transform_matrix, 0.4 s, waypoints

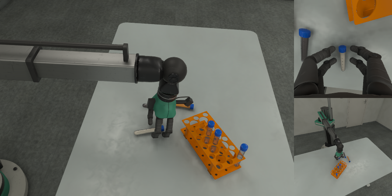R 707 701 20, -7 -14 -99, 89 -45 0, 36, tips 18 -26 146, 18 26 146, -18 26 146, -18 -26 146. Camera 1133 323 745, -55 43 -72, 61 79 0
matrix: 0.444 0.894 -0.068 0.707 0.882 -0.449 -0.144 0.701 -0.159 0.004 -0.987 0.020; gripper: 0.036; thumb: 0.018 -0.026 0.146; index: 0.018 0.026 0.146; middle: -0.018 0.026 0.146; ring: -0.018 -0.026 0.146

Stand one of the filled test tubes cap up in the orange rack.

matrix: 0.444 0.894 -0.067 0.707 0.882 -0.449 -0.143 0.701 -0.158 0.004 -0.987 0.019; gripper: 0.026; thumb: 0.018 -0.021 0.146; index: 0.018 0.019 0.146; middle: -0.018 0.019 0.146; ring: -0.018 -0.019 0.146
